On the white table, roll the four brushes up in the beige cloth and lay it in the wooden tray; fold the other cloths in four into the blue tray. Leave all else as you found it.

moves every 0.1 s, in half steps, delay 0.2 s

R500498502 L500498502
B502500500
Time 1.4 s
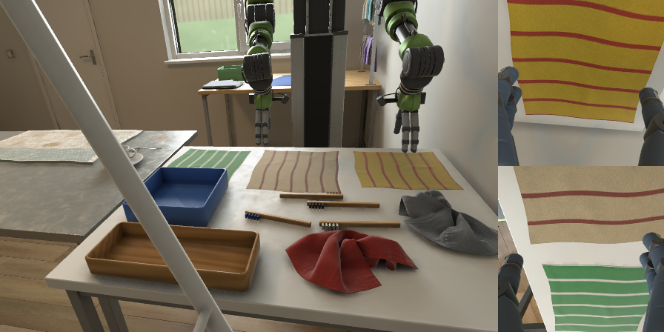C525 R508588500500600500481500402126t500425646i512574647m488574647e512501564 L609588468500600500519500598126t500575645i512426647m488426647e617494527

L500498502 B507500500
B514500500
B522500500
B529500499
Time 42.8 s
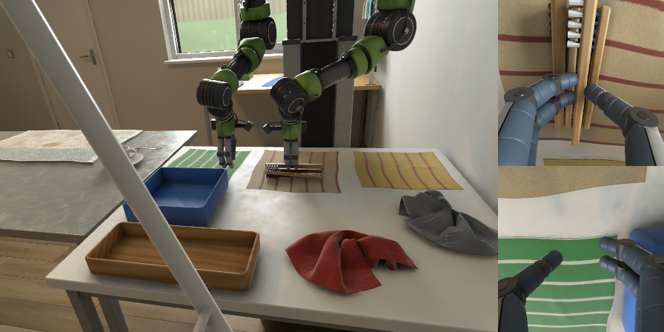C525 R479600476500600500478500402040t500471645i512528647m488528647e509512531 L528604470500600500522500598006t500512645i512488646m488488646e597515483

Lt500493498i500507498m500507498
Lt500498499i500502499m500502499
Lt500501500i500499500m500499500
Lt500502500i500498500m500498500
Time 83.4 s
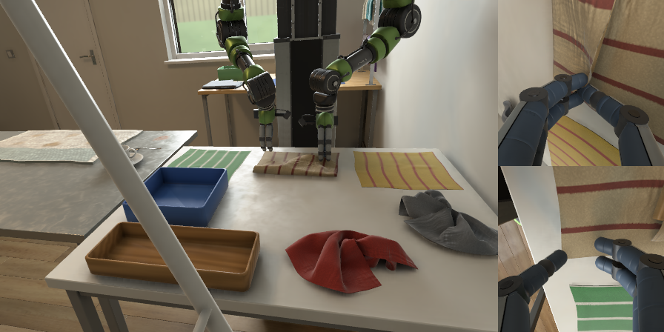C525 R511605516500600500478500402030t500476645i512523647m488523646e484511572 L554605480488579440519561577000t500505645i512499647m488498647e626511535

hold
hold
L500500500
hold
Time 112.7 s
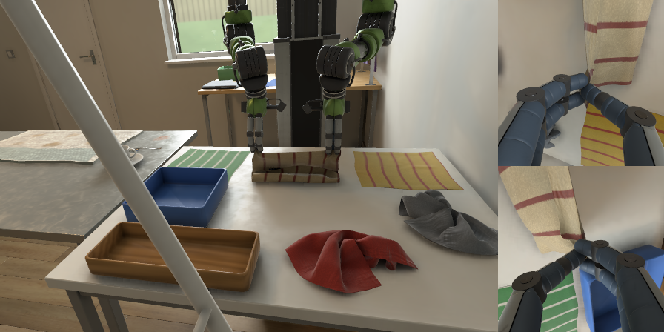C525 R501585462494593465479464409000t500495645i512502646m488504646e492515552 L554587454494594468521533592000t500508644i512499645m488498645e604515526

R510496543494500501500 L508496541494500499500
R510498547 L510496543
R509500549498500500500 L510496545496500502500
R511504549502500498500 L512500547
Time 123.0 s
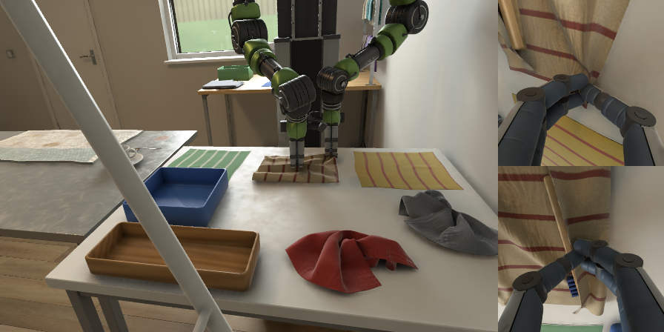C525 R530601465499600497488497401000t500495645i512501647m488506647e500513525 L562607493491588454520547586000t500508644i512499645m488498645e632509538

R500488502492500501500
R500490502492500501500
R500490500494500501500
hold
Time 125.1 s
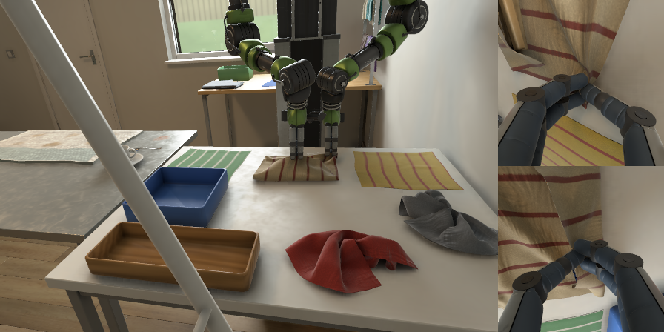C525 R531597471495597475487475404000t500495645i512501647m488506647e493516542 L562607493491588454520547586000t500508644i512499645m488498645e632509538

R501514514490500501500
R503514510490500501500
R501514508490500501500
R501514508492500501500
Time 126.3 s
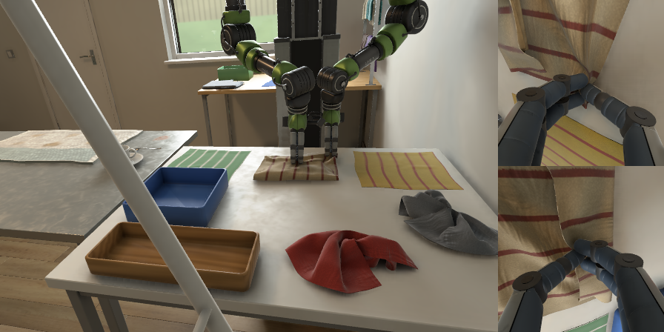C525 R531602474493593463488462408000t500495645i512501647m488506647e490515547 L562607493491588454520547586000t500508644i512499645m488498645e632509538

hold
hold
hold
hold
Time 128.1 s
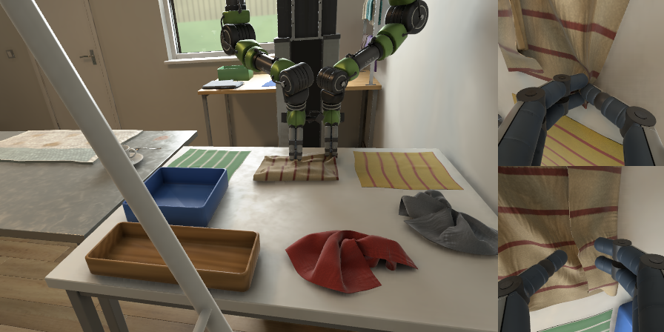C525 R530599477494595471486470406029t500476645i512523646m488523646e490515549 L563607493491589455520546587000t500508644i512499645m488498645e631509538

R466498539514504497500 L498500498512500497500
R462500543514504497500 L498500498514500497500
R458500546514502495500 L498500496516500498500
R457500548514502495500 L498500496518500496500
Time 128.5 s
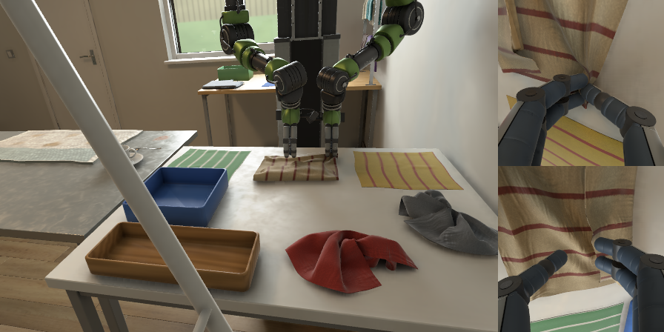C525 R526599483495598479484479404029t500476645i512523646m488523646e488515552 L562607492492592461521539590000t500508644i512499645m488498645e628510539

R459500548516502498500 L500500496518500496500
R463500547514502497500 L498500496516500496500
R468502545514502497500 L500500496516500496500
R472506544512502499500 L498500496516500496500
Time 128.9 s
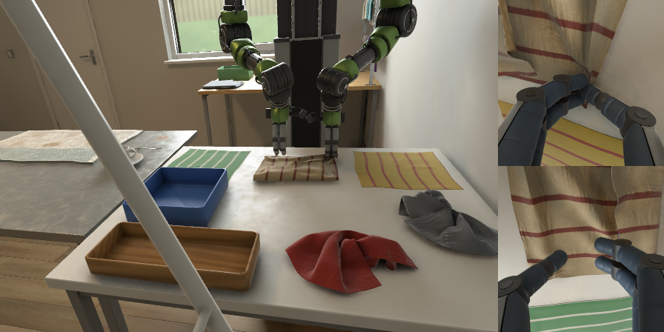C525 R519599491498599488482488402030t500476645i512523646m488523646e487514558 L562607492494596471521529593000t500508644i512499645m488498645e622512539

R478512538512500499500 L498500496516500498500
R481516536510500499500 L500500498514500497500
R485516531510500499500 L500500498512500497500
R487514527508500499500 L500500498510500497500
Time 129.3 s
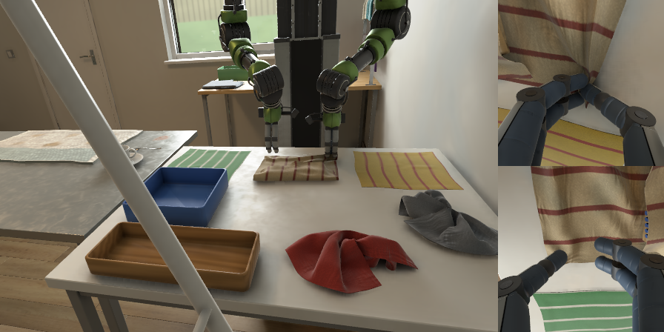C525 R514600499499600495482495402030t500476645i512523646m488523646e487514561 L562607491496598481522520596000t500508644i512499645m488498645e618513537

R492510517
L500500500
hold
hold
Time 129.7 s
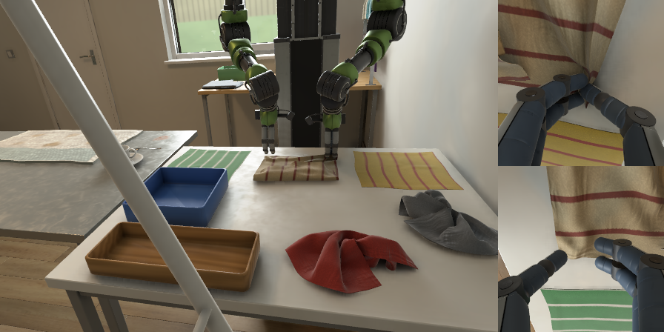C525 R512603503500600500482500402030t500476645i512523646m488523646e488513562 L562607491498599486522514596000t500508644i512499645m488498645e616513536

hold
R500502502
R500506502
R500512502
R500516502
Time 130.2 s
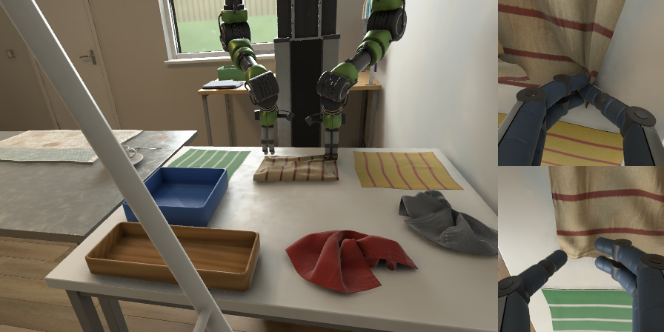C525 R512603503500600500482500402030t500476645i512523646m488523646e488514562 L562607491498599486522514596000t500508644i512499645m488498645e616513536

R500518502
R500518502
R500518502
R498516502
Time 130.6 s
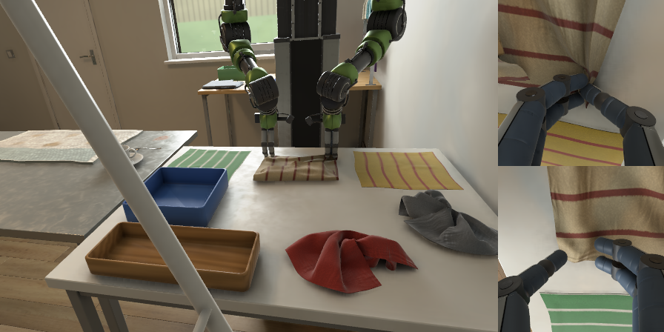C525 R512606503500600500482500402030t500476645i512523646m488523646e488514561 L562607491498599486522514596000t500508644i512499645m488498645e616513536

R498516502
R500512502
R500508502
hold
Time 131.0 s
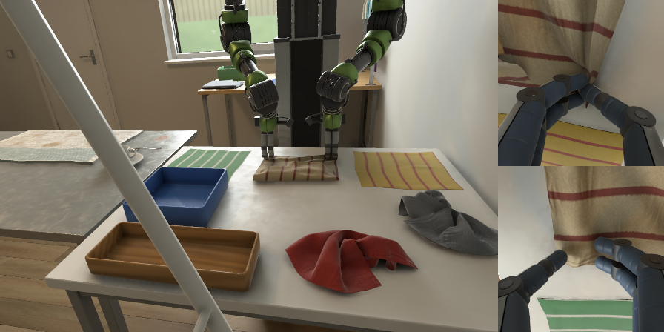C525 R512609503500600500482500402030t500476645i512523646m488523646e488514560 L562607491498599486522514596000t500508644i512499645m488498645e616513536

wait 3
R500500502
R500502502
R500504502
R500506500
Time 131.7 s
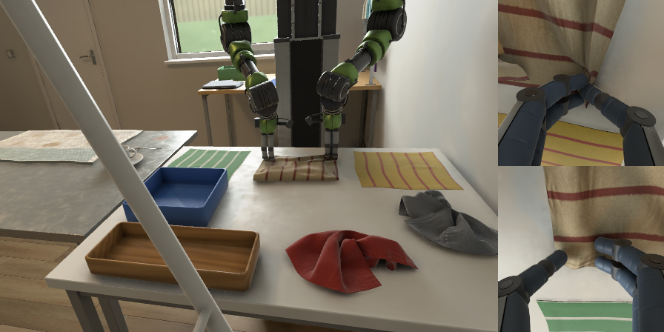C525 R512610504500600500482500402030t500476645i512523646m488523646e488514560 L562607491498599486522514596000t500508644i512499645m488498645e616513536

R500506500
R502506500
hold
R502504502
Ri500501501
R500502502t500503501i500497501m500497501
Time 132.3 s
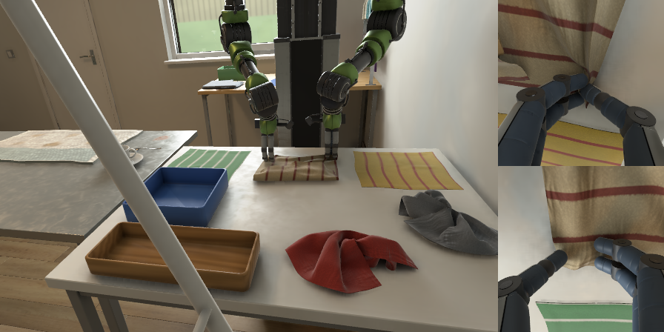C525 R512610504500600500482499402029t500476645i512523646m488522646e488514560 L562607491498599486522514596000t500508644i512499645m488498645e616513536

R500504500t500504501i500496501m500496501
R500504498t500504500i500495500
R498504496t500506500i500495500m500495500
R498504496t500506500i500495500m500495500
R498504496t500505500i500495500m500495500
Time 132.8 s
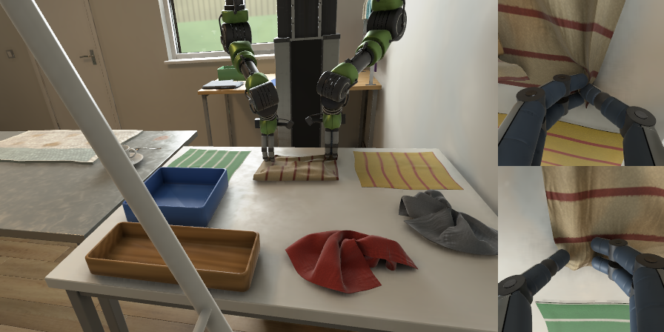C525 R512610503500600500482500402020t500480646i512518647m488518647e488514560 L562607491498599486522514596000t500508644i512499645m488498645e616513536

R498504496t500506500i500495500m500495500
R499504494500502500500t500506500i500495500m500495500
R499504494t500505500i500495500m500495500
R499504494t500505500i500495500m500495500
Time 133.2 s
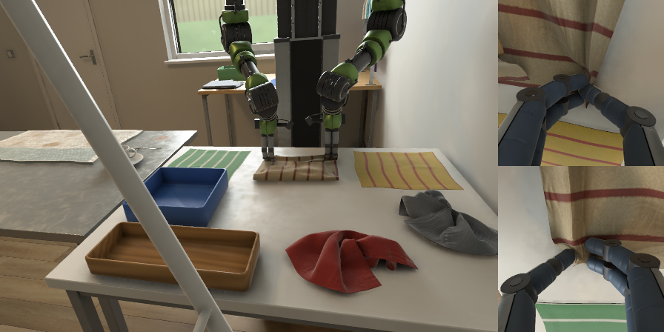C525 R511610502500600500482500402008t500487646i512512647m488512646e489514559 L562607491498599486522514596000t500508644i512499645m488498645e616513536

R499502494500500500500t500505500i500495500m500495500
R499504494t500505500i500495500m500495500
R498504496t500506500i500495500m500495500
R498504496t500507500i500494500m500494500
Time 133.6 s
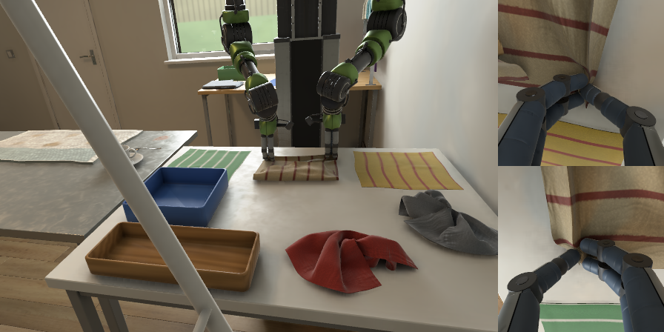C525 R511610501500600500481500402000t500491646i512507647m488507647e489514558 L562607491498599486522514596000t500508644i512499645m488498645e616513536

Rt500502499i500494499m500493499
R498504498t500509496i500494497m500493497
Rt500519490i500486493m500486493
Rt500528484i500480489m500480489
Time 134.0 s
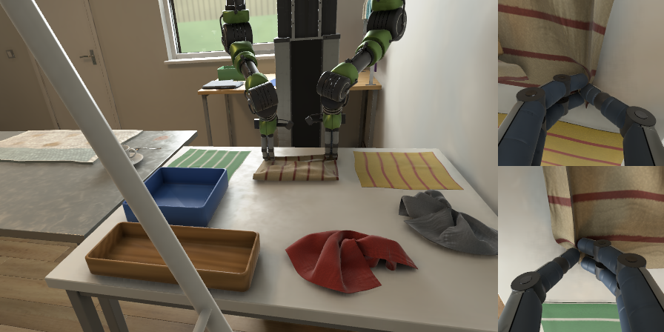C525 R511610501500600500481500402000t500490647i512505648m488505648e489514558 L562607491498599486522514596000t500508644i512499645m488498645e616513536

Rt500530483i500478488m500478488
Rt500529483
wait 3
R498498502 L500498500
R498494502498500500500 L500494498500498500500
R496488500 L498492496
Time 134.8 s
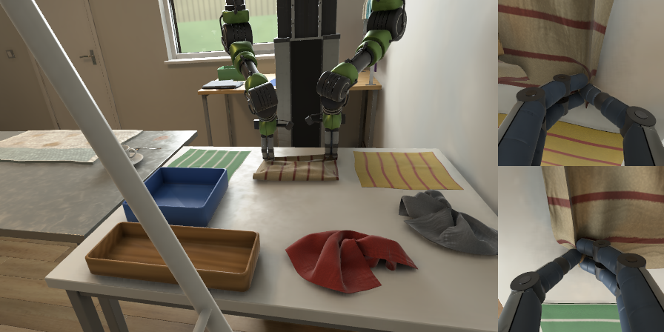C525 R511610501500600500481500402000t500492646i512504647m488505647e489514558 L562607491498599486522514597000t500508644i512498645m488498645e616513536

R496484498496500502500 L499490494502498500500
R495482493496500502500 L499488494502498500500
R495482493496500502500 L499486492502498500500
R493482491494500501500 L501486492502498500500
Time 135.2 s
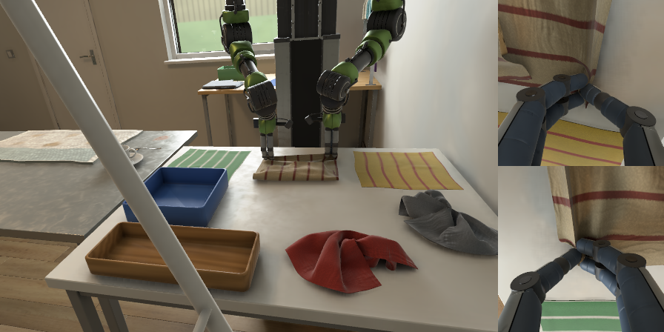C525 R511608500500600498481498402000t500492646i512504647m488505647e489514559 L562606490498599487521513597000t500508644i512498645m488498645e615513536

R493480489494500501500 L499486492
R493482489494500501500 L501488492502498500500
R493482487494500501500 L501488494502498498500
R493484487494500501500 L501488492
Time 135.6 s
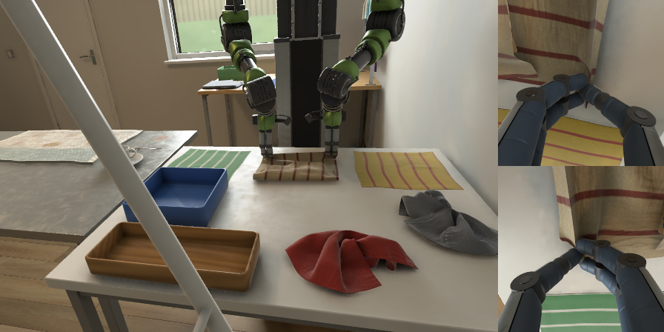C525 R510605498499600495481495402000t500492646i512504647m488505647e489514561 L561604489497599488520512597000t500508644i512498645m488498645e614514536

R493486487494500501500 L501488494502498498500
R495488489494500501500 L501490494
R495492489 L500492496
R497494494
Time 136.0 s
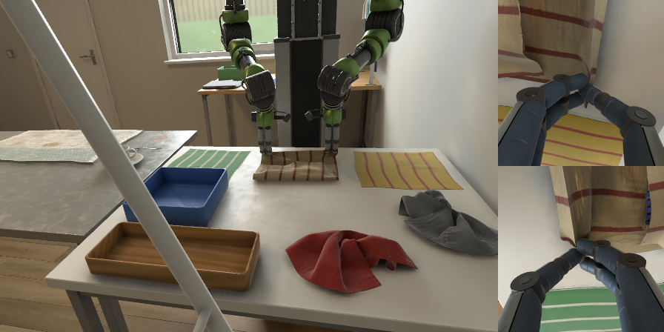C525 R509602496499600492481491402000t500492646i512504647m488505647e489514562 L561602487498599489519511598000t500508644i512498645m488498645e613514536

L502496498500500500500
R498498500500500502500
hold
hold
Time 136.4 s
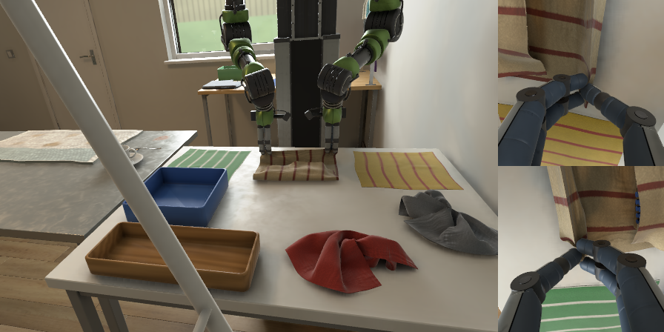C525 R509601495499599490481490402000t500492646i512504647m488505647e489514562 L561601487498599490518511598000t500508644i512498645m488498645e613514535

hold
R496496496 L502496496
R497492492498500502500 L501492492498500500500
R496488484496500502500 L499488486
R496484482496498502500 L500488482496500500500
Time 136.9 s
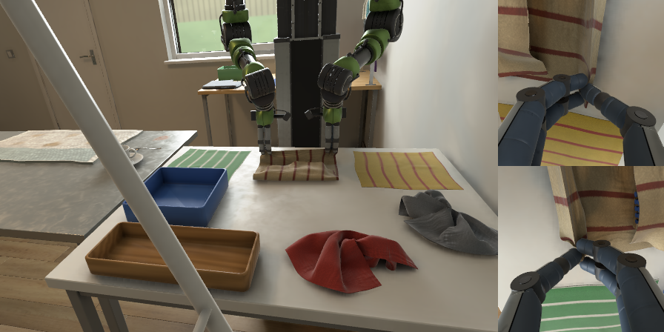C525 R508601494498599490481490402000t500492646i512504647m488505647e489514561 L561600486498599490518511598000t500508644i512498645m488498645e613514535

R496482478494498501500 L498486480
R496482476494498501500 L496486478496498500500
R494484473494500501500 L496484476
R495484471494500501500 L497484472496498502500
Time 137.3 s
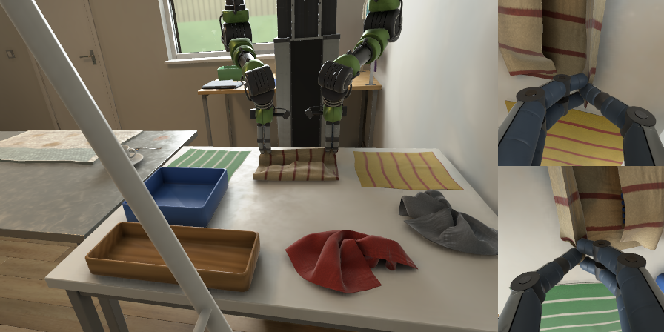C525 R508598491498599487482487402000t500492646i512504647m488505647e489514561 L560598483498599488518512598000t500508644i512498645m488498645e612514535

R495484467494500503500 L495486469496500502500
R495486465492498503500 L495488467494500501500
R493488463492498503500 L495490467494500499500
R493492463 L495494465
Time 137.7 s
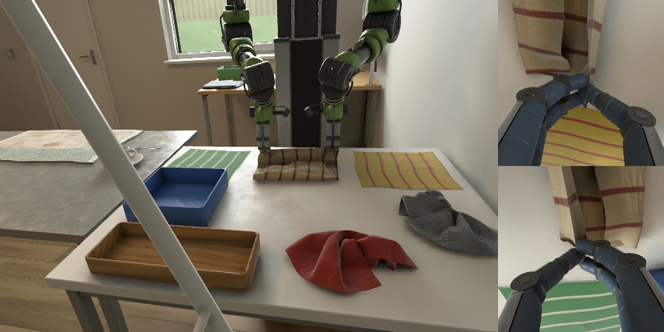C525 R507596485497599484483483403000t500492646i512504647m488505647e490514558 L559596478497599486517515597000t500508644i512498645m488498645e610515533

R492494461 L493496463498498500500
R492498459 L494498461
R490500455502498500500 L494500459
R490502455504498500500 L494502457502498500500
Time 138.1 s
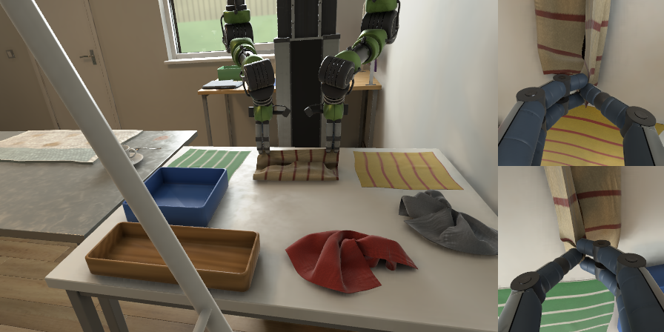C525 R506594479496598481484480403000t500492646i512504647m488505647e491515554 L558595472497599484516517597000t500508644i512498645m488498645e607515530

R490502453504498500500 L494502457
R492504455504498500500 L494504459504498498500
R492506459504498500500 L494504461
R491508463506500499500 L493504465504500498500
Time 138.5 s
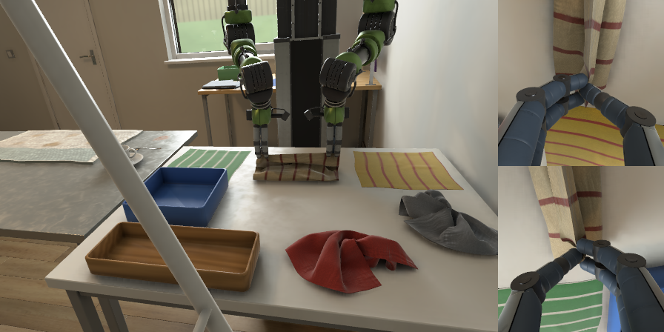C525 R505595470497598483485482403000t500492646i512504647m488505647e493516545 L557595464497599485515515598000t500508644i512498645m488498645e602516524

R493510467508500499500 L495506467506500499500
R493512469512498499500 L495510469510498499500
R495514471514498499500 L497516472512498497500
R494518473514498497500 L496518474512498497500
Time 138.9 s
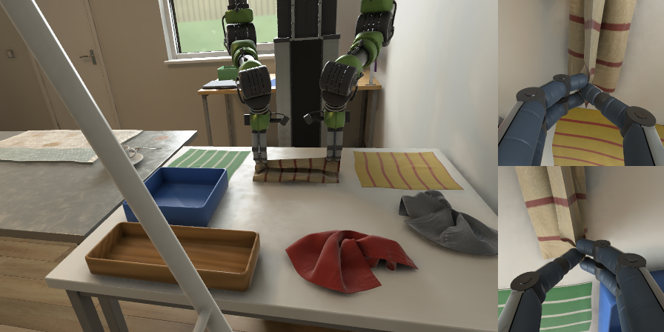C525 R503596464498599487485486402000t500492646i512504647m488505647e494515536 L556596458498599488515512598000t500508644i512498645m488498645e598515517

R494520475512500497500 L496522476512500497500
R496524480512500497500 L496522478510500497500
R496524482512500499500 L498524482510500497500
R498524484510498499500 L499524484510498499500
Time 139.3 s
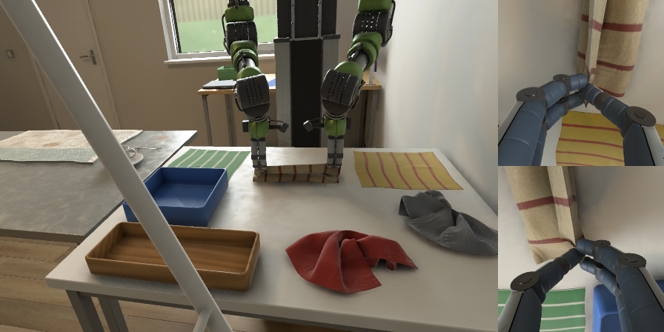C525 R502600459499600495486495401000t500492646i512504647m488505647e494514525 L555600453499600496514504599000t500508644i512498645m488498645e593514508

R497522486510498499500 L499524486510498499500
R497522488508500499500 L499522486508500499500
R497520492508500499500 L499520490506500499500
R499518494506500499500 L499518492506500499500
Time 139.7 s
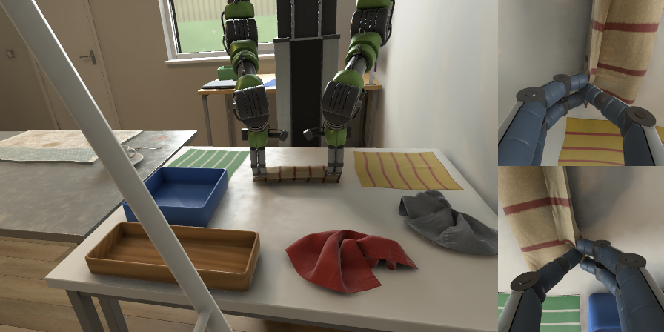C525 R502604456500600501487501401000t500492646i512504647m488505647e495511515 L554604450500600502513498599000t500508644i512498645m488498645e589512500

R498512498
R500506500502500500500
hold
hold
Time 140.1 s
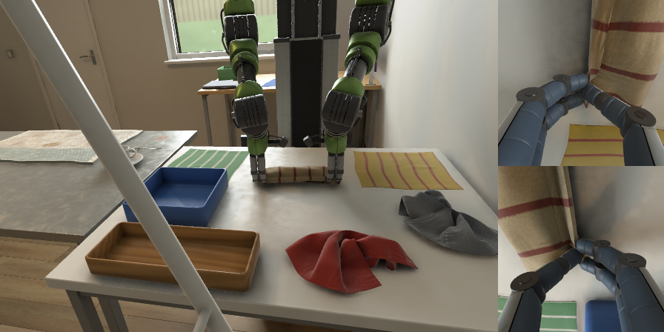C525 R502607455501600505487505401000t500492646i512504647m488505647e495509510 L554607449501600505513495599000t500508644i512498645m488498645e587511495

hold
L502500502
hold
R500500500
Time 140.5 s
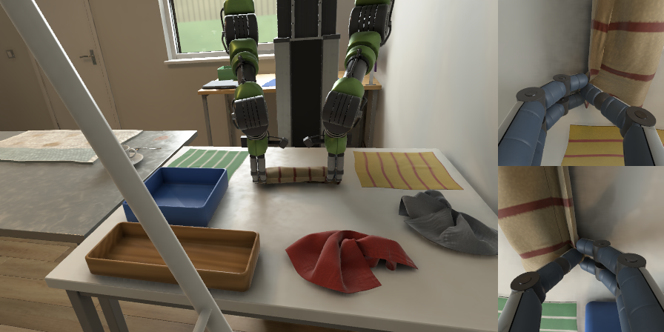C525 R502607455501600505487505401000t500492646i512504647m488505647e495509510 L554607449501600505513495599000t500508644i512498645m488498645e587511495

R500502498 L500502498
R500506496 L498506496
R500508496 L498508496
R500506496t500525486i500482490m500482490 L498506496t500481490i500514493m500513493
Rt500510493i500496495m500495495 Lt500494496i500501497m500501497
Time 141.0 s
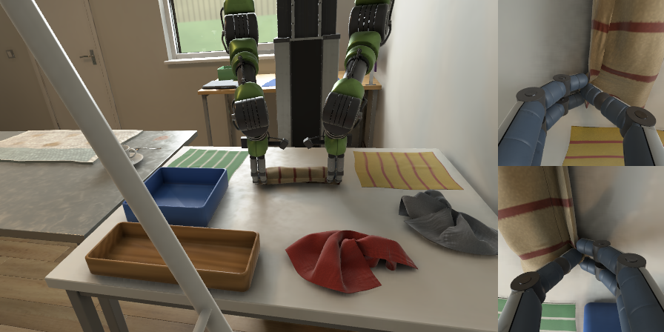C525 R502608454501600505487505401000t500492646i512504647m488505647e495509508 L554608448501600505513495599000t500508644i512498645m488498645e586510494

Rt500492498i500511499m500510499 Lt500509501i500486501m500486501
R500500502t500485500i500517500m500515500 Lt500514502i500486501m500485501
Rt500483501i500518501m500516501 Lt500516503i500481502m500482502
Rt500490501i500510501m500510501 Lt500508501i500489501m500490501
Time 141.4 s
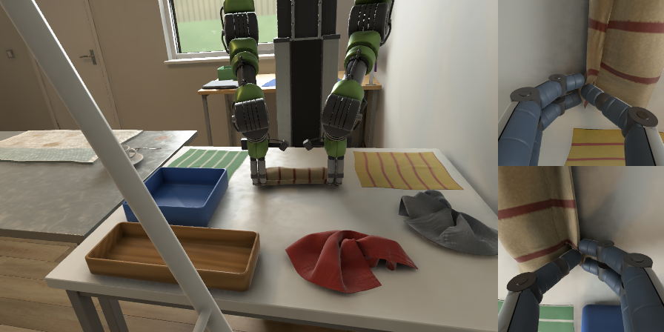C525 R502608454501600505487505401008t500487644i512512646m488512646e495508507 L554609448501600505513495599009t500514644i512489646m488488646e586510493

Rt500497500i500503500m500503500 Li500495500
Lm500499500
Rt500501500
hold
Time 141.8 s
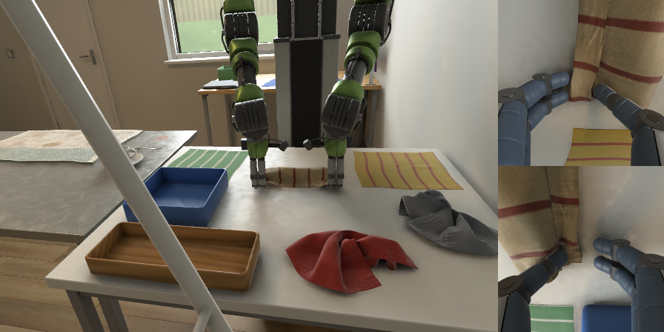C525 R502608454501600505487505401027t500477645i512521646m488521647e495508507 L554609448501600505513495599026t500522645i512479646m488479647e586510493

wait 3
L502498500
hold
R500498500
hold
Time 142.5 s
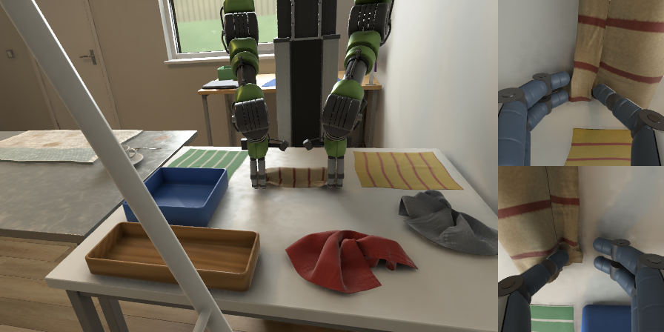C525 R502608454501600505487505401026t500478645i512521646m488521647e495508507 L554608448501600505513495599026t500522645i512479646m488479647e586510493

hold
R500500502
hold
hold
R500498502
